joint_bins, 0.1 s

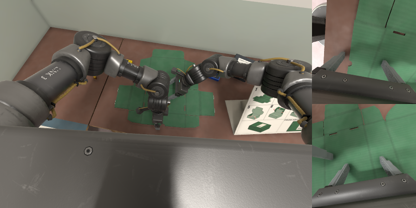R joints 60 20 -99 71 -37 3 46, 517 -48 18, 2 56 -83, 100 -3 0, 90. L joints 68 -2 -118 92 -62 -25 92, 357 5 15, 4 -3 -100, 100 -3 4, 109. Torso joints 850. Base. Camera 103 3 743, 41 3 -91, 6 -100 0

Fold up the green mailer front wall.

128 128 128 129 128 128 128 209 128 128 128 126 128 129 126 248 128 128 128 128
